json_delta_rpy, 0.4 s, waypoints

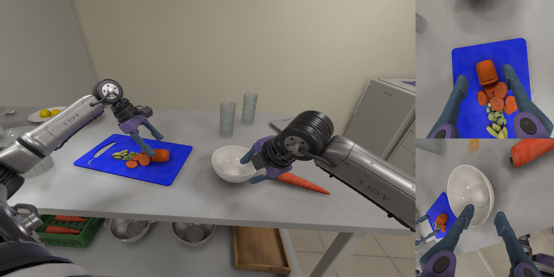R 494 161 989, 27 49 -83, -40 -72 -56, 42. L 440 488 980, 30 -39 -87, -88 -46 -10, 70. Camera 114 50 1329, 70 47 -54, 56 -83 0

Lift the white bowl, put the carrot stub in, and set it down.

{"right": {"position": {"x": 8.9, "y": 12.7, "z": -46.6}, "rotation": {"roll": 0.2, "pitch": 0.4, "yaw": 0.0}}, "left": {"position": {"x": 12.1, "y": -11.2, "z": -44.9}, "rotation": {"roll": 0.0, "pitch": 0.0, "yaw": 1.0}}}
